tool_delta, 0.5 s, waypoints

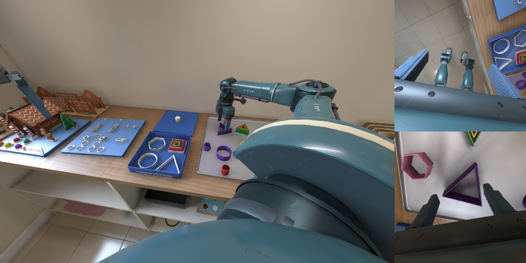R 140 429 577, 1 100 0, 29 0 -96, 81. L -385 157 211, 0 100 0, 70 0 72, 110. Base. Head -46 40. Camera 480, 0 64 77, 100 0 0

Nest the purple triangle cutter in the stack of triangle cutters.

R500500520500500499488 L500500500 B500500500
